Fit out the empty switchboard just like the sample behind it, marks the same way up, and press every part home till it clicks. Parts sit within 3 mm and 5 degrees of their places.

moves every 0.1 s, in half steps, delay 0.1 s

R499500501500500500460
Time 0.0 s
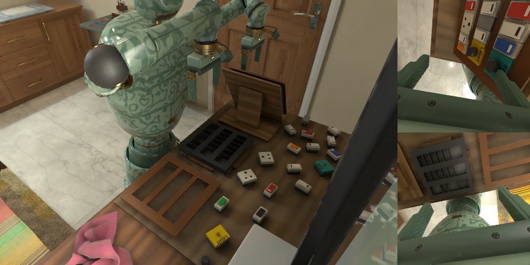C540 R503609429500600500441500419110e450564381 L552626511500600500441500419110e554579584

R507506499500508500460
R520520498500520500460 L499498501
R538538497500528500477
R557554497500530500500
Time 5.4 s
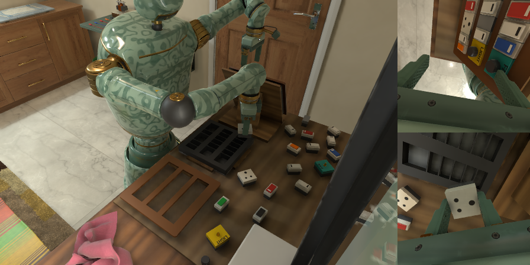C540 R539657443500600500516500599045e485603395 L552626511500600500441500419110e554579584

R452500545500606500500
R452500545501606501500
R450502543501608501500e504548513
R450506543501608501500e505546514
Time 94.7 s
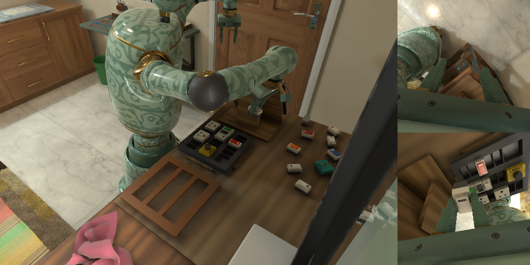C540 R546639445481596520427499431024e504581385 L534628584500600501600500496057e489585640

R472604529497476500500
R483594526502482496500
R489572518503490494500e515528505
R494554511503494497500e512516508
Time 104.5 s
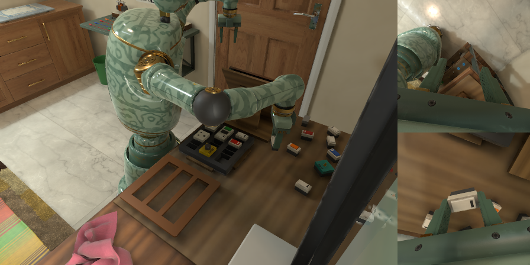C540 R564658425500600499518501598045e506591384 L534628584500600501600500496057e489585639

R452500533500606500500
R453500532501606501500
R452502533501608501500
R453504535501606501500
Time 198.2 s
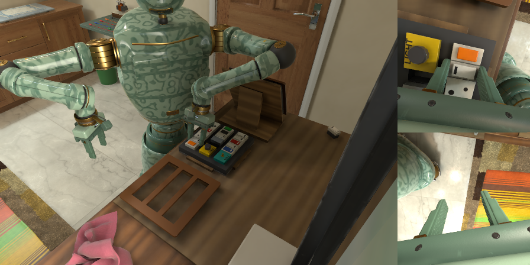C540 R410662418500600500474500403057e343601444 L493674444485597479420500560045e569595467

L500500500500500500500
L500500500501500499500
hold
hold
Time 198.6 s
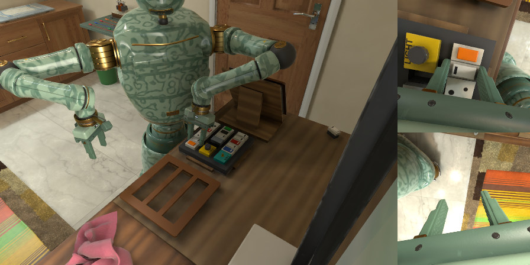C540 R410662418500600500474500403057e343601444 L493674444485597480420500560045e569595466

hold
hold
L500500500500500500512
hold
hold
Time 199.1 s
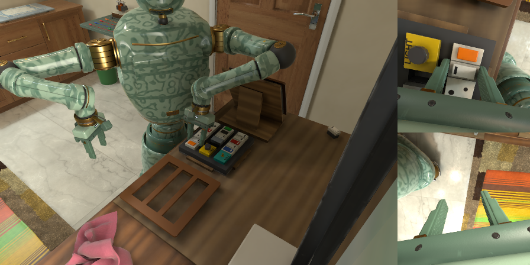C540 R410662418500600500474500403057e343601444 L493674444485597480420500560057e569595466

L500500503
L500496503
L499484501
L500470500
L500466500
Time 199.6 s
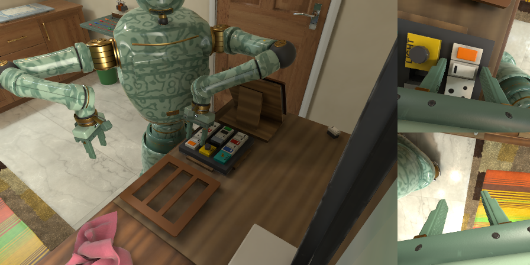C540 R410662418500600500474500403057e343601444 L493672444485597480420500560057e569594467

L500466500503500497500
L500466500513500491500
L500466500522500485500
L500470500526500481500
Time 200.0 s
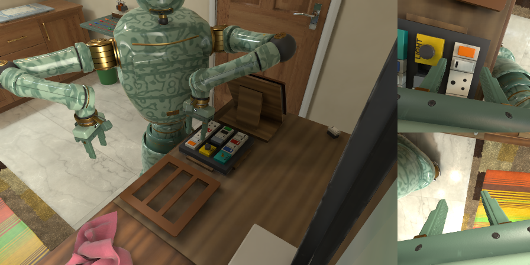C540 R410662418500600500474500403057e343601444 L493665444490598486420500560057e568588467

L499478501525500483500
L499486501516500488500
hold
hold
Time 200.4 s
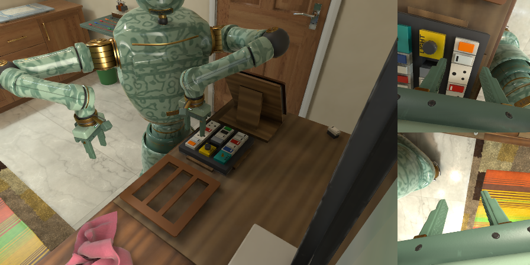C540 R410662418500600500474500403057e343601444 L493661444500600500420500560057e560583463

hold
hold
B499501499
B494507492
B486516480
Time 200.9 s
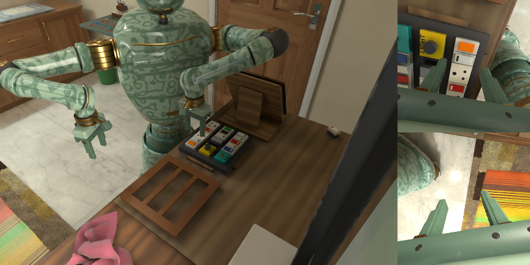C540 R410662418500600500474500403057e343601444 L493661444500600500420500560057e560583463

B478526468
B473534460
B470538455
B470538455
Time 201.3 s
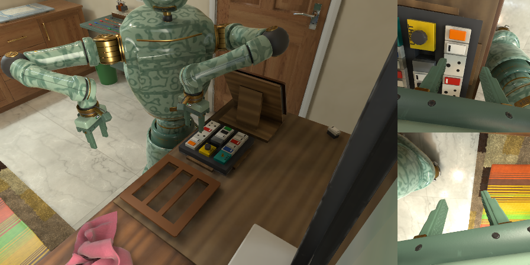C540 R407662433500600500466500406057e342601465 L492661452500600500425500567057e561583466

B473533460
B479525469
B487515481
hold
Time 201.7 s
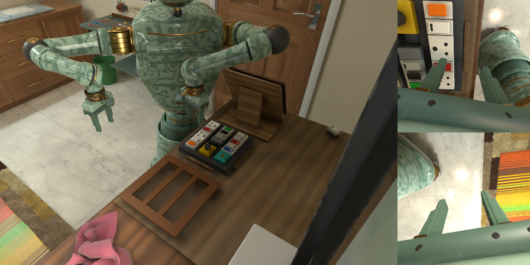C540 R406662455500600500455500411057e345601493 L492661464500600500434500575057e562583469

hold
hold
hold
hold
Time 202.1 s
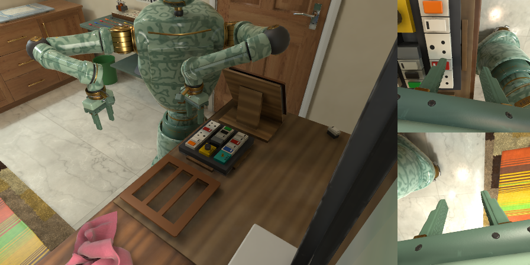C540 R406662457500600500454500411057e345601496 L492661465500600500435500576057e562583469

hold
hold
L500486500500478500500
L501472501500452500500
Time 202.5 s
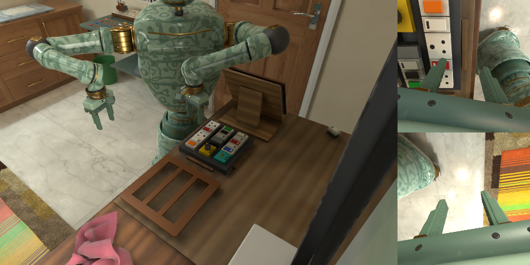C540 R406662457500600500454500411057e345601496 L492661465500600500435500576057e562583469

L501464501500426500500
L499464501500408500500
L500466500500400500500
L500466500500398500500
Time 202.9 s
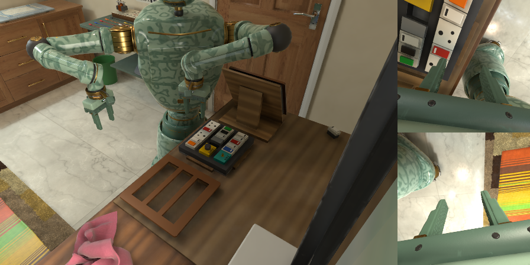C540 R406662457500600500454500411057e345601496 L492654465500600500406500535057e563581470

L501466501500396500500
L500466503500398500500
L499466501500398500500
L500466500500398500500
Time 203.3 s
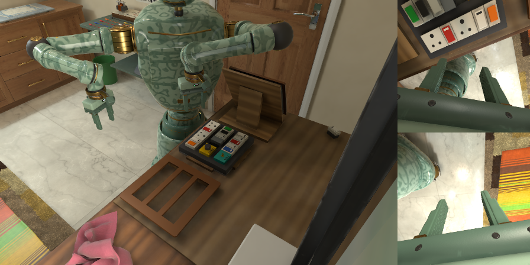C540 R406662457500600500454500411057e345601496 L492647465500600500408500462057e565580471

L501466501500398500500
L500466500500398500500
L499466501500398500500
L499466501500396500500
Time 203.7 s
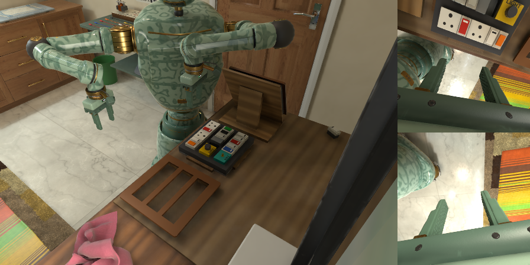C540 R406662457500600500454500411057e345601496 L492640465500600501458500409057e565578472

L501466501499398499500
L501466501499400499500
L500466500500398500500
L499466501500398500500
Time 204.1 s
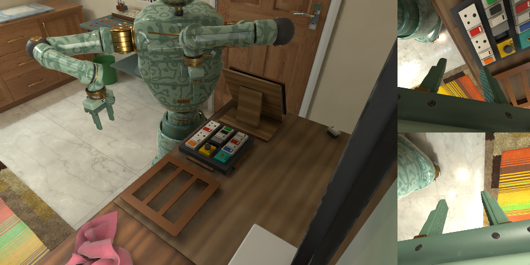C540 R406662457500600500454500411057e345601496 L493633465500600500532500405057e566577472

L500466500500396500500e500500500
L499466501500396500500
L501466501500398500500
L501466501499398499500
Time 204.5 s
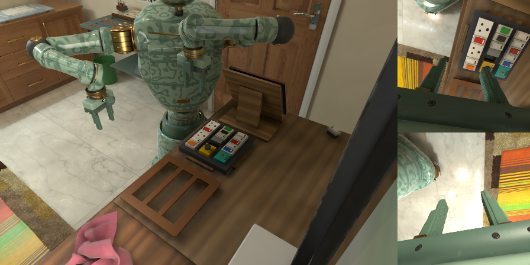C540 R406662457500600500454500411057e345601496 L492626465499600501588501453057e565576472

L500466503499398499500
L499466501500398500500
L500466500500398500500
L500466500500398500500
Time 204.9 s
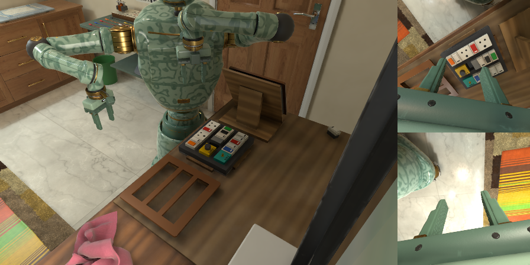C540 R406662457500600500454500411057e345601496 L492618465500600500597500526057e565574473

L499466501500404500500
L500466503500412500500
L501470501500432500500
L501478501500452500500
